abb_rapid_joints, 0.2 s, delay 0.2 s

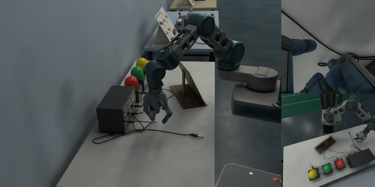R joints -1 -64 43 86 15 55 48, 460 368 82, 10 -13 -99, 99 9 9, 34, tips 0 -41 157, -24 0 99, 0 12 158, -21 0 125. Torso joints 590. Base. Camera -118 1488 833, 45 -78 -44, -88 -48 -6
MoveAbsJ [-1.1,-63.8,43.0,85.5,14.8,55.1,48.1], vmax, fine, tool0;
g_MoveTo 34.2;
Set_thumb [0.0,-41.3,157.0];
Set_index [-23.6,0.0,98.6];
Set_middle [0.0,11.9,157.8];
Set_ring [-21.2,0.0,124.7];
Set_torso [589.9];
Set_base [0.0,0.0,0.0];

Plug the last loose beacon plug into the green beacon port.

MoveAbsJ [-5.3,-60.9,45.4,83.4,10.5,63.8,26.5], vmax, fine, tool0;
g_MoveTo 34.3;
Set_thumb [0.0,-41.5,157.1];
Set_index [-23.7,0.0,98.8];
Set_middle [0.0,11.1,157.1];
Set_ring [-20.3,0.0,125.0];
Set_base [-0.1,0.0,0.0];
